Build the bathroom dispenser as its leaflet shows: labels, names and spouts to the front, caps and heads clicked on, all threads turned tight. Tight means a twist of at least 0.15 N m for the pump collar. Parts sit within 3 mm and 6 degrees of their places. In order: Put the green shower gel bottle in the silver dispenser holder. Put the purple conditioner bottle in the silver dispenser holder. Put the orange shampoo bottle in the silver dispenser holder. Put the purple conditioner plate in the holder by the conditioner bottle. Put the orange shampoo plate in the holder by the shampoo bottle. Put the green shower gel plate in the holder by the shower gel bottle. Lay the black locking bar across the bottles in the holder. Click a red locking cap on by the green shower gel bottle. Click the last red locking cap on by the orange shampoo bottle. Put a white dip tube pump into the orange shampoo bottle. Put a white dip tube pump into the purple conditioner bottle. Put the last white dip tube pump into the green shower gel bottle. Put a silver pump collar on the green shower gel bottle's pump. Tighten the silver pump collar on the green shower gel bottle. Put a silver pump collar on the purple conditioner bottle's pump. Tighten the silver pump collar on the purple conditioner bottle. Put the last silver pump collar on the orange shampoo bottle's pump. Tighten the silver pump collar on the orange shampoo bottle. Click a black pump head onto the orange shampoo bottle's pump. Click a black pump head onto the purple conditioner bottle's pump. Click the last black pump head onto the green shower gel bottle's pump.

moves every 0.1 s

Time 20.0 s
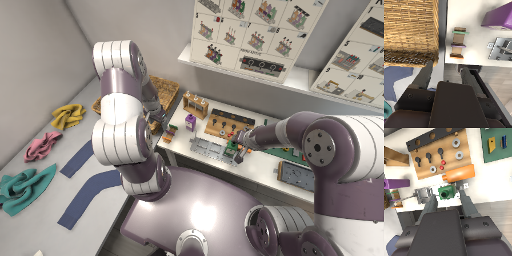C559 R558661329499593537591516462056e557549273 L460671357499600499588501453072e463553323

R542492485490505500500 L553494518501503498500
R548490482489506500500 L553494518501503498500
R550491480489507500500 L553494518501503499500
R550492480489506501500 L552494517500503499500
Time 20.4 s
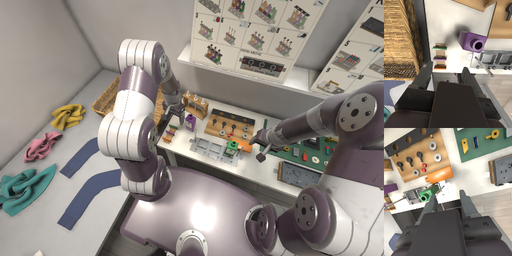C559 R577657322500597523588511453056e566540278 L482669365499600500586501449072e474554325

R550492479488506501500 L549494516500503499500
R550492479488507500500 L543495513
R547491480489506499500 L533496510501502498500
R542491483490505500500 L522497507
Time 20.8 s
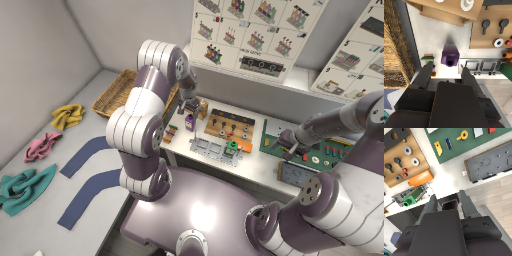C559 R596653315499600507583505445056e575539278 L497667370500600500585500447072e483557327

R531493487492504500500 L511498504
R520496492495503500500
R509498496497502499500
R503499498 L499499499500500500500
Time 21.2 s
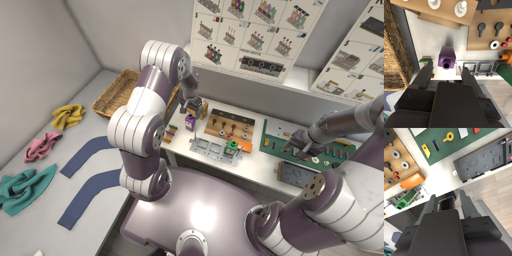C559 R604652312499600501581501442056e580540277 L499667371500600500585500447072e484557328

R500499499
hold
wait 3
R498499499 L499499499
hold
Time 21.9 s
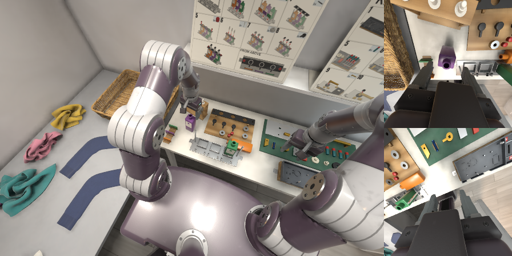C559 R604652312499600501581501442056e580540277 L499667371500600500584500446072e485557328

hold
L499499499
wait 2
L499507499
L498516500
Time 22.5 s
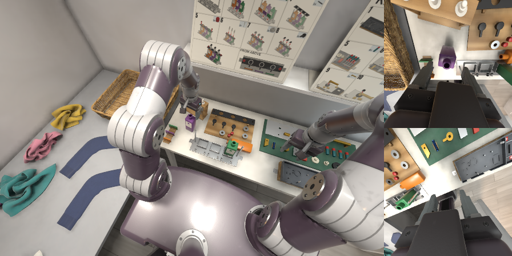C559 R604652312499600501581501442056e580539277 L499668371500600500584500446072e485558328

L497522500
L498522500499500500500
L499519500
L499513499
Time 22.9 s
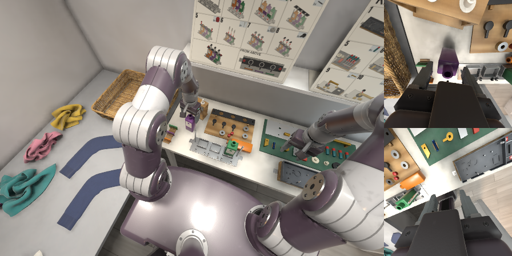C559 R604652312499600501581501442056e580539277 L498677371500600498584499446072e486564333

L499506499501500500500
hold
hold
L500499499500500500466
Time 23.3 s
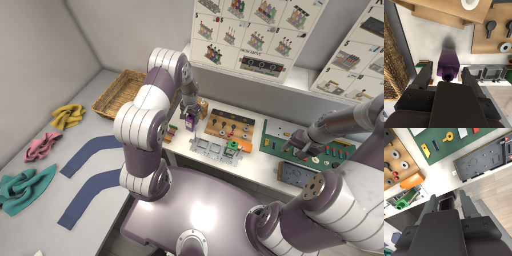C559 R604652312499600501581501442056e580539277 L498679371500600499584500446072e486565333

hold
hold
hold
hold
hold
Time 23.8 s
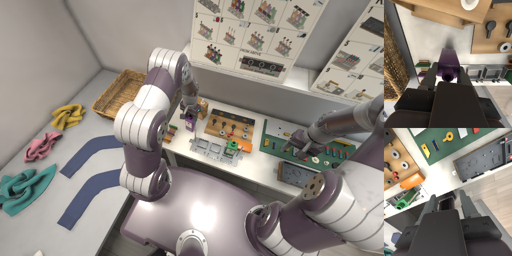C559 R604652312499600501581501442056e580539277 L498679371500600499584500446049e486565333

L499492500
L500484498
L507477491500499500500
L516475483500498500500
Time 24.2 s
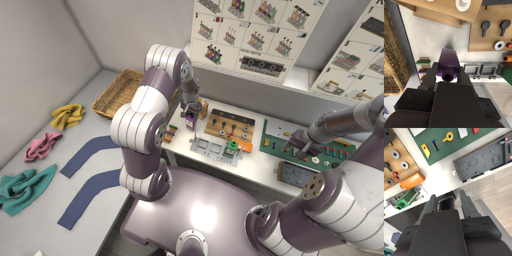C559 R604652312499600501581501442056e580539277 L500672369500600500585500447049e486561330

L526480474500496500500
L534488467500494500500
L537494463499493499500
L537495462499494499500
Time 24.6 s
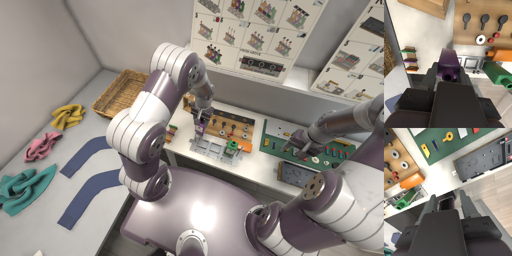C559 R604652312499600501581501442056e579539278 L514667356499600500589500455049e492555321

L537496462499494499500
L537496462499494499500
L534498465499494499500
L530501469499495499500
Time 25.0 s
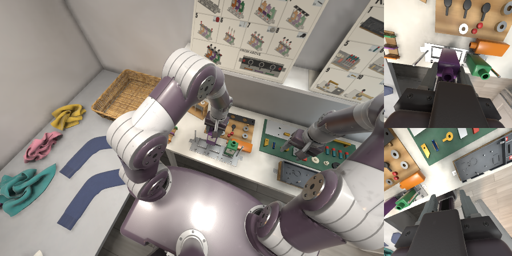C559 R604652312499600501581501442056e579539278 L528667342499600500593501462049e499553313

L521506478500497499500
L511509488
L504506495
hold
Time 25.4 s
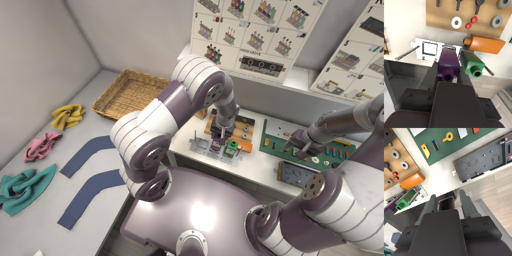C559 R604652312499600501581501442056e579540278 L533669337500600500593500464049e504555311

hold
hold
hold
L499504499499499500500
L499509499
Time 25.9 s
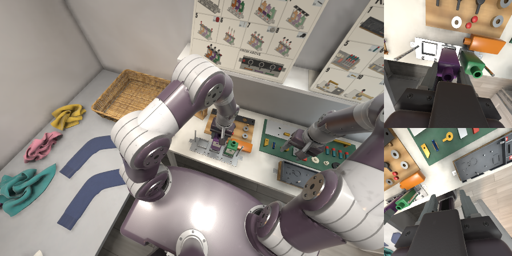C559 R604652312499600501581501442056e579539278 L533670337500600499594500465049e504555311

L499511500
L500511499
L500512498
L501511498
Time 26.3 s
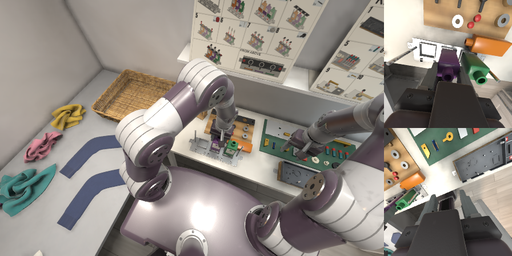C559 R604652312499600501581501442056e580539277 L533676337499600499594500465049e506559313

L501506499
hold
hold
L500500499500500499510
L500500499500500499507
